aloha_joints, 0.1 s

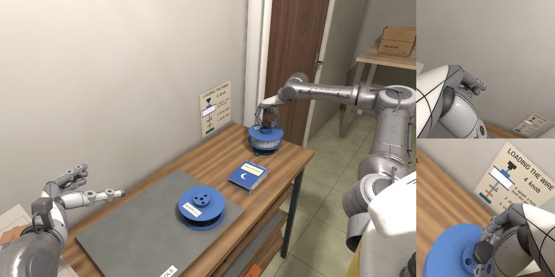R joints 105 120 -111 97 102 -50 1, 465 -738 1003, -1 0 -100, 99 -14 -1, 36, tips 14 23 134, 26 75 135, 6 76 135, -11 45 63. L joints 64 50 -25 92 -83 49 -115, 646 34 1234, -13 -96 -26, -99 13 0, 104, tips 9 10 133, 25 -112 135, 7 -113 135, -11 -113 131. Torso joints 623. Base. Camera 244 308 1599, 38 -75 -54, -91 -42 -4
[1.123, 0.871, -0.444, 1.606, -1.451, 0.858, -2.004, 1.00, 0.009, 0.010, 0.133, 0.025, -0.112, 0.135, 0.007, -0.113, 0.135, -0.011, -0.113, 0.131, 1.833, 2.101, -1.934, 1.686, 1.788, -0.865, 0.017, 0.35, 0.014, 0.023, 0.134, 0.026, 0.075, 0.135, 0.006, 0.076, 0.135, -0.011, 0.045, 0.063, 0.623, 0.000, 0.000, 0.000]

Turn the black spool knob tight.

[1.123, 0.872, -0.443, 1.608, -1.452, 0.858, -2.003, 1.00, 0.009, 0.010, 0.133, 0.025, -0.112, 0.135, 0.007, -0.113, 0.135, -0.011, -0.113, 0.131, 1.735, 2.117, -1.887, 1.821, 1.444, -0.865, 0.596, 0.21, 0.016, 0.046, 0.128, 0.024, 0.063, 0.132, 0.006, 0.064, 0.131, -0.011, 0.046, 0.061, 0.623, 0.000, 0.000, 0.000]
